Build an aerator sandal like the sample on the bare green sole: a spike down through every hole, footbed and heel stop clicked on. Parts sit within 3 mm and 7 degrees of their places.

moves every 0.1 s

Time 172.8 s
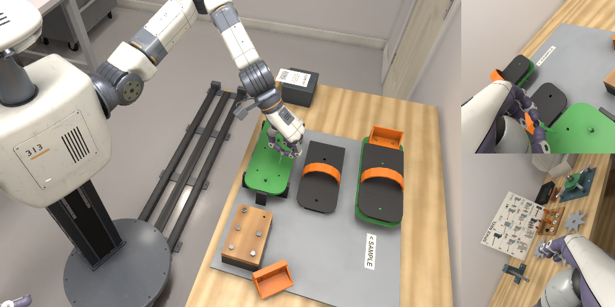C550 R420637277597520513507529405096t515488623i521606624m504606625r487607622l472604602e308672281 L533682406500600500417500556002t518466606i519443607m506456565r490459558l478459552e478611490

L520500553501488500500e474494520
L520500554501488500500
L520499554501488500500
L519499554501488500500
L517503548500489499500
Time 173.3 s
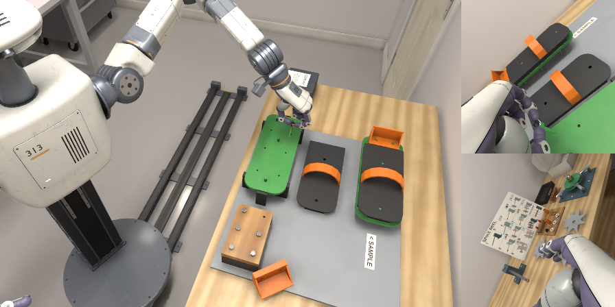C550 R420637277597520513507529405096t515488623i521606624m504606625r487607622l472604602e308671281 L542682432499600500407499538002t518466606i519443607m506456565r490459558l478459552e467607498

L513512537500491499500
L508517523
L505516510501498500500
L502511502
hold
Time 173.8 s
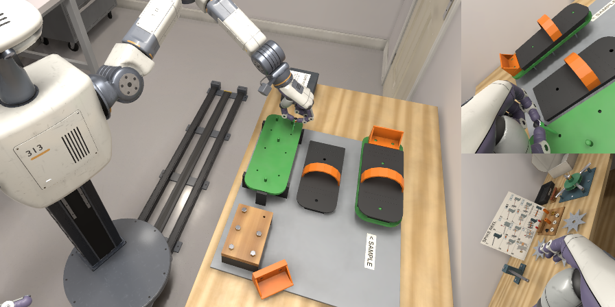C550 R421637277597520513507529405096t515488623i521606624m504606625r487607622l472604602e308671281 L546688440500600500405500532002t518466606i519443607m506456565r490459558l478459552e465608499

hold
L499500500
hold
hold
L500501501
L499502501
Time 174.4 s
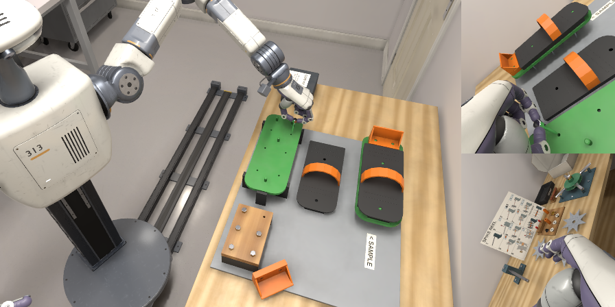C550 R420637277597520513507529405096t515488623i521606624m504606625r487607622l472604602e308671281 L545689440500600500405500532002t518466606i519443607m506456565r490459558l478459552e465608499

L499504501
L499506500
L500508500
L500508500
hold
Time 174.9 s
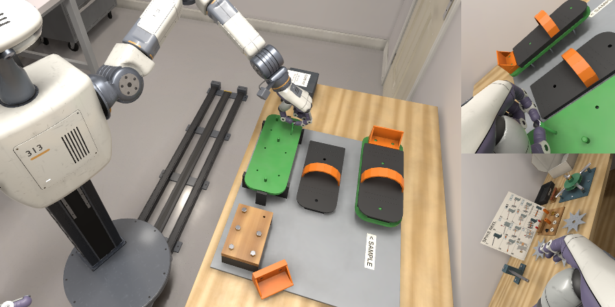C550 R420637277597520513507529405096t515488623i521606624m504606625r487607622l472604602e308671281 L545692441500600500405500532002t518466606i519443607m506456565r490459558l478459552e466609499

hold
hold
L500504500
L499509500
L499516500
L499519500
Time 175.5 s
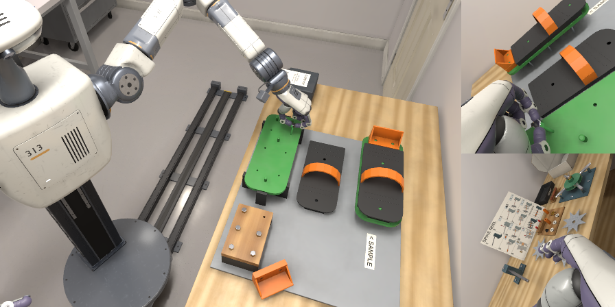C550 R420637277597520513507529405096t515488623i521606624m504606625r487607622l472604602e308671281 L545695440500600500405500532002t518466606i519443607m506456565r490459558l478459552e467610499

L499520501
L499518500
L499514500
L500509500
L500504500
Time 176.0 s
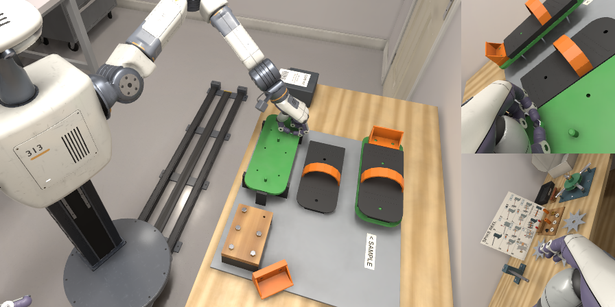C550 R420637277597520513507529405096t515488623i521606624m504606625r487607622l472604602e308671281 L545703441500600500405500532002t518466606i519443607m506456565r490459558l478459552e470614500

hold
L500500500
hold
hold
L500500500t500499500i500502499
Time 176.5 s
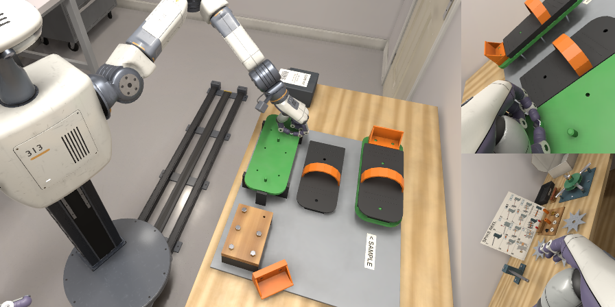C550 R420637277597520513507529405096t515488623i521606624m504606625r487607622l472604602e308671281 L545703441500600500405500532002t518466606i519443607m506456565r490459558l478459552e470614500

L500501500t500499500i500501500
L500500500t500502500i500498500
L500498500t500504500i500495500
L500493500t500507501i499492500m500500502r500500502l500501502
L500486499t500504500m500501505r500502503l501502503
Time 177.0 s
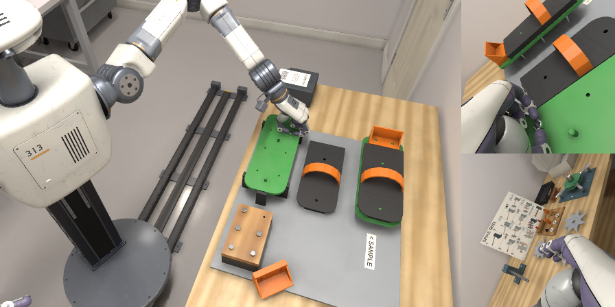C550 R420637277597520513507529405096t515488623i521606624m504606625r487607622l472604602e308671281 L545702441500600500405500532008t518470606i518438607m506456565r490459558l478459552e470614500

L496477494500501500500m500500506r500501506l501502503
L492473486500503500500m500500506l501502503
L484480471500506500500m500500504l501501503
L477492459500508500500m500500503r500500502l500500502
L473500452500510501500r500500502l500500502
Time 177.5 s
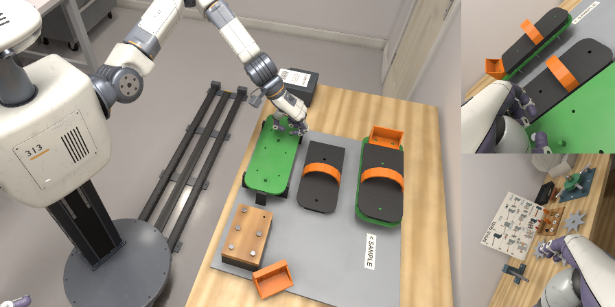C550 R420637277597520513507529405096t515488623i521606624m504606625r487607622l472604602e308671281 L539693431500600500408500538012t518472606i518434607m506457573r490460564l479461557e468611499

L473501450500511501500r500500502
L473500450500511500500l500500502
L473500452499510500500
L476500457499509500500e522531494
L479501463500508500500e522534493
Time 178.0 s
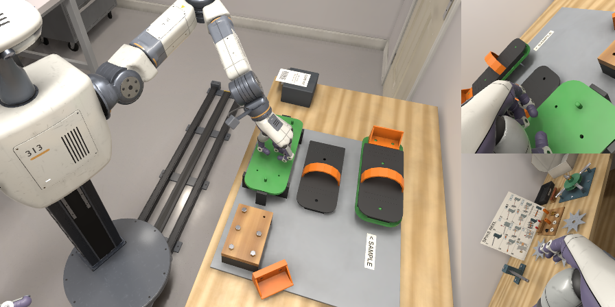C550 R420637277597520513507529405096t515488623i521606624m504606625r487607622l472604602e308671281 L526693408500600500416500554012t518472606i518434607m506456574r490460566l478461560e478623497

L482501467500507500500e521531490
L483500469500506500500e518505484
L483499469499507500500e515475474
L481499466499508500500e514461467
L478499460500509500500e516462459
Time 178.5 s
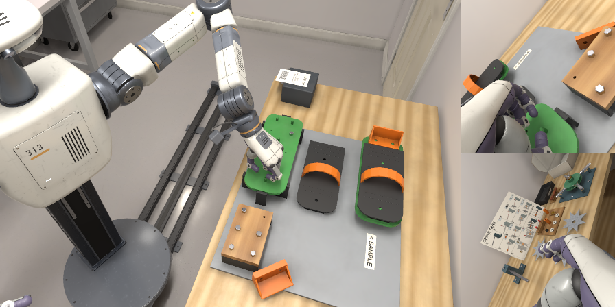C550 R420637277597520513507529405096t515488623i521606624m504606625r487607622l472604602e308671281 L517693392501600500422500563012t518472606i518434607m506456574r490460566l478461560e487621487

L475501455500509500500
L475504455500509501500
L477508459499509501500
L484513472
L492518486499503500500
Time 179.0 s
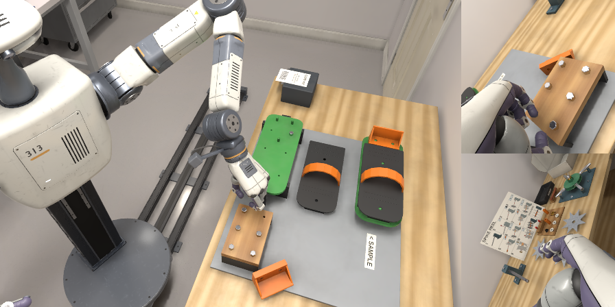C550 R420638277597520513507529405096t515488623i521606624m504606625r487607622l472604602e308671281 L506696372500600501432500573012t518472606i518434607m506456574r490460566l478461560e494609465

L498520497
L501518500
L501514501
L500511500
L500506500
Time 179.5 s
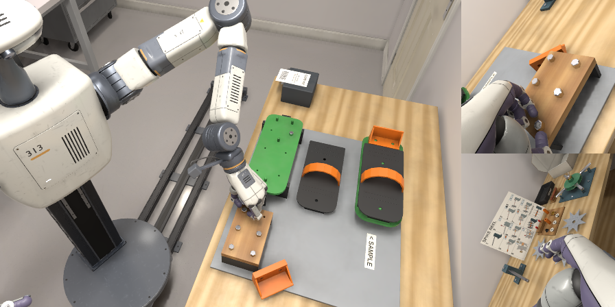C550 R420637277597520513507529405096t515488623i521606624m504606625r487607622l472604602e308671281 L505704372500600500433500574012t518472606i518434607m506456574r490460566l478461560e497613461

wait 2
Li500500501
hold
Lt499495500i500504501
Li500505500
Lt500496500i500505500
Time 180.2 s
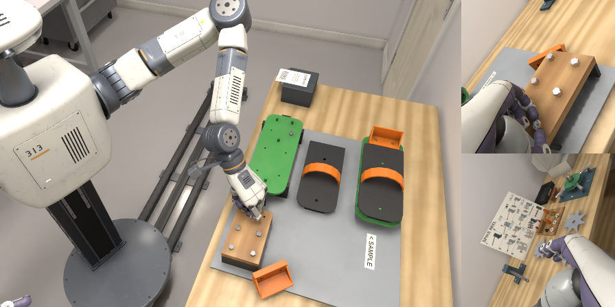C550 R420637277597520513507529405096t515488623i521606624m504606625r487607622l472604602e308671281 L506704372500600500433500574006t517468606i518438608m507456574r490460566l478461560e497613461

Lt500498500i500505500
Li500505500
Lt500498500i500505500
Lt500501500i500501500
Lt500499499i500501499m500500499r500500499l501499499
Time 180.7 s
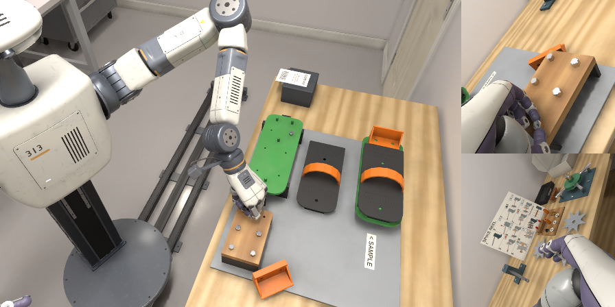C550 R420637277597520513507529405096t515488623i521606624m504606625r487607622l472604602e308671281 L505704372500600500433500574003t517467607i518442608m507456574r490460566l478461560e497613461

Lt501497498i501502498m500500497r500500497l501500497
Ll501500497
L500499500t501497499i501504499m500500497r500500497l501500497
L500496500i500504499m500500497r500500497l501500497
L500488500t500497499m500500497
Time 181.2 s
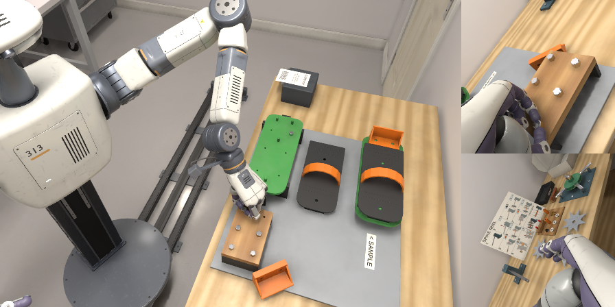C550 R420637277597520513507529405096t515488623i521606624m504606625r487607622l472604602e308671281 L506704372500600500433500574002t518466606i519443608m507456569r490460562l479461555e497613461

L500477500m500500497r500500497l500499498
L500467500
L499460500m500500497r500499498l500499499
L501460505500499500500e484484517
L505464516500497500500m500499498r500499499l500499499e484495528
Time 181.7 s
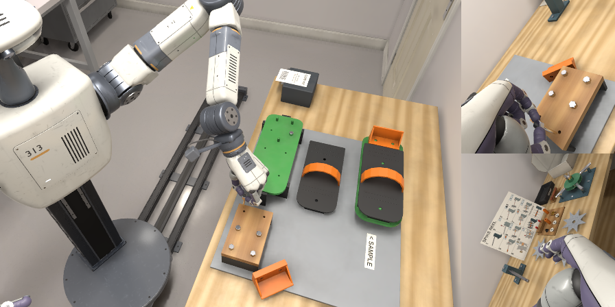C550 R420638277597520513507529405096t515488623i521606624m504606625r487607622l472604602e308671281 L506687373500600500432500573002t518466606i518443608m507456565r490459559l479460553e491605466

L511474530500494500500e484509540
L515486543500492500500e484525549
L515496547500491500500r500499499
L513500542501492501500
L511501535501493500500
